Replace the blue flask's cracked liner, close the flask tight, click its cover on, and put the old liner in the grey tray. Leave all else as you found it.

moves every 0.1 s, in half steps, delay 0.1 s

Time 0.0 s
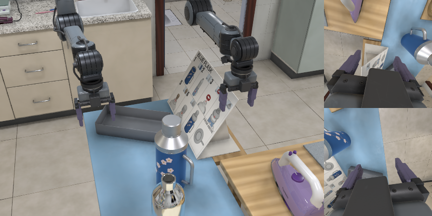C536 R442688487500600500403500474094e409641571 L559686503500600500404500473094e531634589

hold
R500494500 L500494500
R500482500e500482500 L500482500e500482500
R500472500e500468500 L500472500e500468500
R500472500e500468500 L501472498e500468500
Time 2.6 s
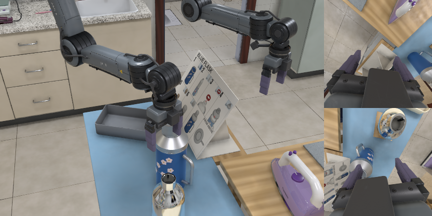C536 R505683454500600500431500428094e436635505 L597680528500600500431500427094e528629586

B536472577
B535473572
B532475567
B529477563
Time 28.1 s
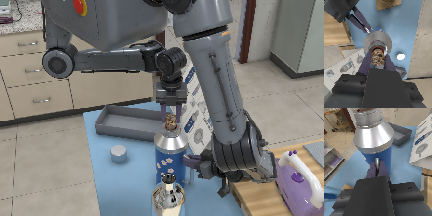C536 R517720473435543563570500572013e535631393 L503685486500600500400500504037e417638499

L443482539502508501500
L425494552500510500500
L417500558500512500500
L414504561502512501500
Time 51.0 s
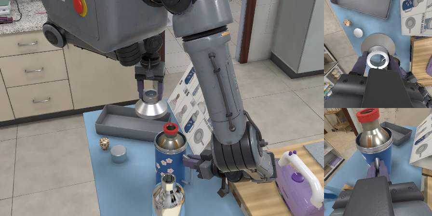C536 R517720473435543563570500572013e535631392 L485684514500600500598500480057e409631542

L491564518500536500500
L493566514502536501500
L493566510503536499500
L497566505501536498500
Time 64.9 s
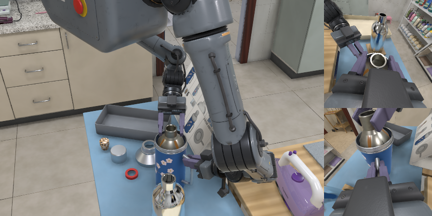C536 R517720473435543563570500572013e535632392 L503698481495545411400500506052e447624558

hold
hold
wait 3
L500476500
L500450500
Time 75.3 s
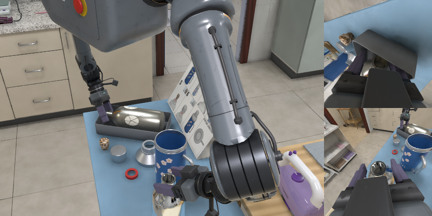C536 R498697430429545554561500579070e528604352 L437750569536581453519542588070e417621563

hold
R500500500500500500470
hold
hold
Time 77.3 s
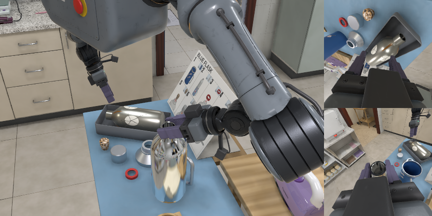C536 R498653439420546538543501590042e541586346 L443717560539590480478530593067e392583582

R502456573503486499500e519588565 L528500428505472511500
R501468575503486499500e522590579 L528500432503474509500
R503476576502486501500 L525502433502476511500
R504482584502486501500 L526506428502474511500
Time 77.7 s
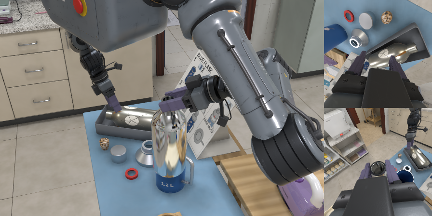C536 R498644455416546529533501595042e547604360 L450717544534593490456525587067e393588581

R505488591503484499500 L527510422502472511500
R506492597503482499500 L529514416503470514500
R507496598501484498500 L532516415502468516500e548570471
R506500583501486498500e552502611 L532524415500466514500e550572464
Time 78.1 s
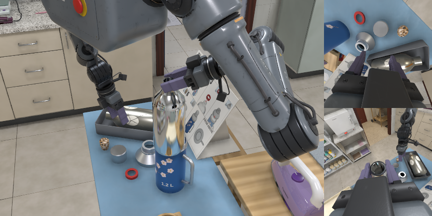C536 R498642475412545517520501598042e557617387 L456720526526597499436518575067e399600577

R501502560503490499500e539492578 L528530418500466514500
R502500533e521492540 L526538417498468513500
R502498511500500500500 L524546423496468514500
L521558432496466514500
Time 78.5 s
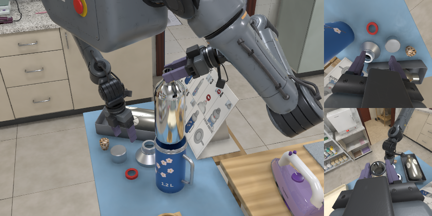C536 R499642486412546512514500599042e566617405 L462727508515599504418511556067e410616566

L518568443496466514500
L514574454494468513500
L509578468494470513500
L502568482495474508500
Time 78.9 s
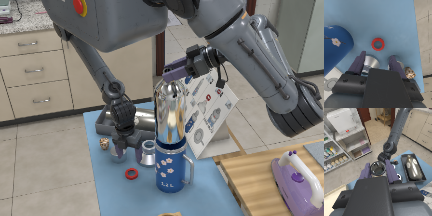C536 R498642486412545512514500599042e566617405 L465743497504600502406503533067e415629549

L501550491497482505500
L498528499498490503500
hold
hold
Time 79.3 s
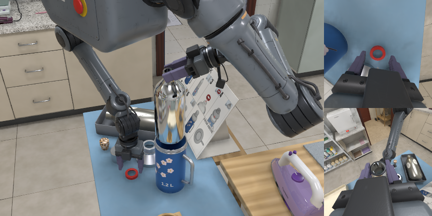C536 R498642486412545512514500599042e566617405 L466752495500600500402500521067e419634539

hold
R507510500e510490499
R512522500e518480498
R509528501e520480499
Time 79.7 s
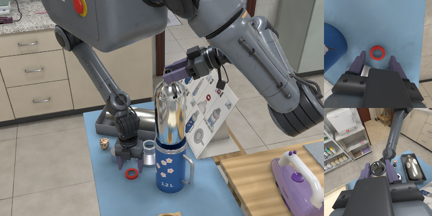C536 R500645486412545512514500599042e568615405 L465752495500600500402500521067e419634539

R503530499e517484499
R500532500e516486501
R500534500e514486504
R500548500e514486507
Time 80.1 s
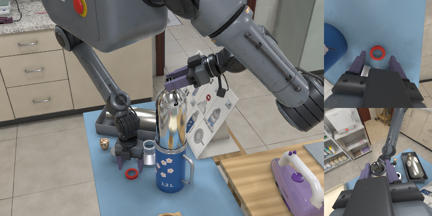C536 R500651486412545512514500599042e570613405 L465752495500600500402500521067e419634540

R501566498e507496512
R500582500e492512516
R500590500
R500596500
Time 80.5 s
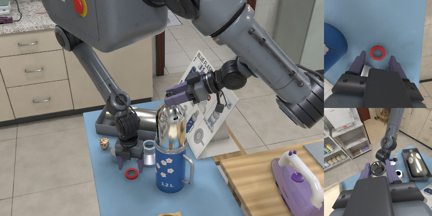C536 R500667486412545512514499599042e571612407 L465752495500600500402500521067e419634540

R500596500
R498590499
R500582500
R500562500
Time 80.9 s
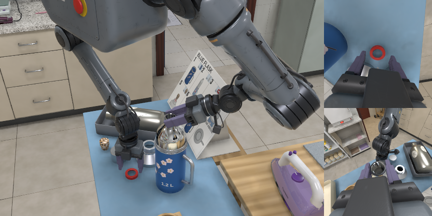C536 R500688486412545512514499599042e566618413 L465752495500600500402500521067e419634540

R500540500499500502500
R501526498
R501516498
R501508498
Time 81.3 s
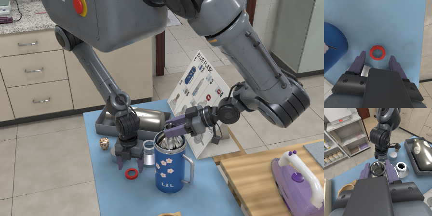C536 R500697486411545512514500599042e563621418 L465752495500600500402500521067e419634540

hold
hold
R500500500498500499524
hold
R500498500500500500500
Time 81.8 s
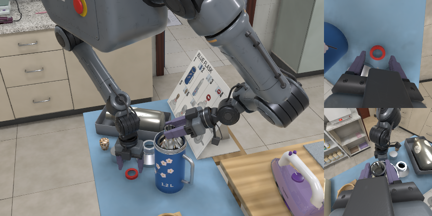C536 R500698486412545512514500599042e563621418 L465752495500600500402500521067e419634540

hold
hold
hold
hold
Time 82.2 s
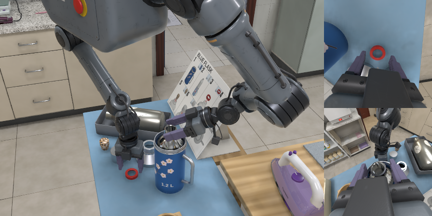C536 R500698486412545512514500599066e563621418 L465752495500600500402500521067e419634540

hold
R514482497
R531460496
R549440494499506494500 L503500499
R559426491498514489490
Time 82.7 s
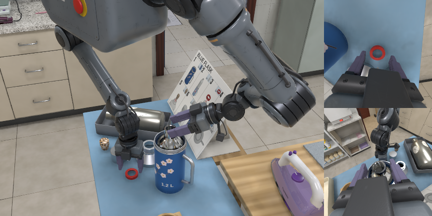C536 R504692486412546513514500599066e565619416 L466752495500600500402500521067e419634540

R564426480497518486500
R567432470497522483500
R568446454495524482500
R567462434494524484500
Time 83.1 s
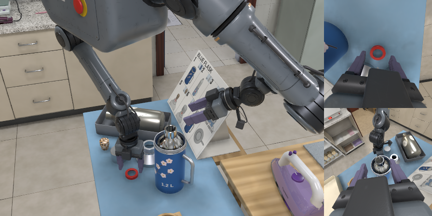C536 R521675479423558525531500595056e573605393 L466752495500600500402500521067e419634540

R559488421494524484500
R548510416494524484500
R533530428493522486500
R520550448493520488500
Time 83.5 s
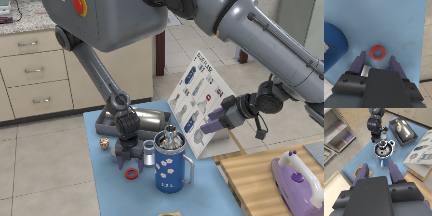C536 R531675463434567534546500589056e572593376 L466752495500600500402500521067e419634539

R499572476493520488500
R484588495491522485500
R473594516489522483500
R469590525488522485500e476558522
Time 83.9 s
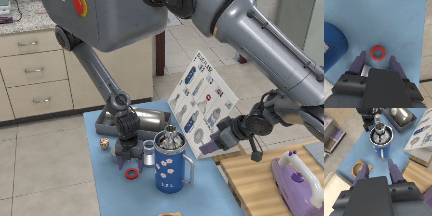C536 R530694459449577539561500579056e567597372 L466752495500600500402500521067e419634539

R474570526490518489500
R482548520494514491500
R489524510496508495500
hold
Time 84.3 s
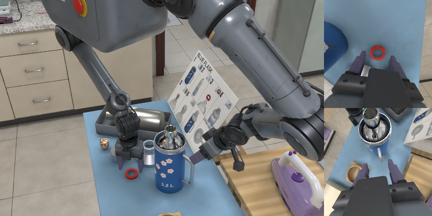C536 R525705464458582540569500572056e563604375 L466752495500600500402500521067e419634540

R502500501
hold
R501502503500500500488
R500510512500496500500
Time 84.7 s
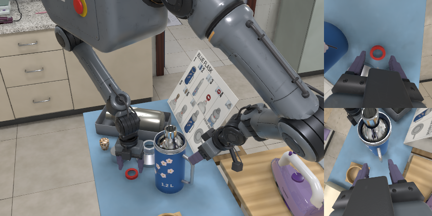C536 R525706464459582540569500572056e563605375 L466752495500600500402500521067e419634540

R497522522500492500500
R486540529500490500500
R474554528500488500500
R472552525
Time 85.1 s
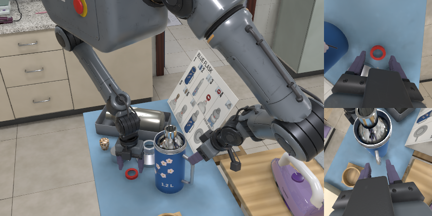C536 R523713469456582537565500576044e562610381 L466752495500600500402500521067e419634540

R478542519
R483532511
R487522508
R494510506
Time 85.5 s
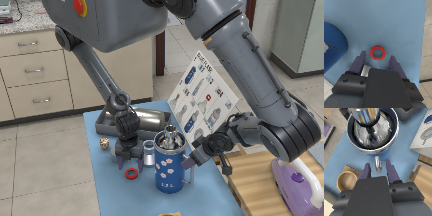C536 R518721472455582536563500578044e558618388 L466752495500600500402500521067e419634540

hold
hold
R500500500500500500460
R500500500500500500460
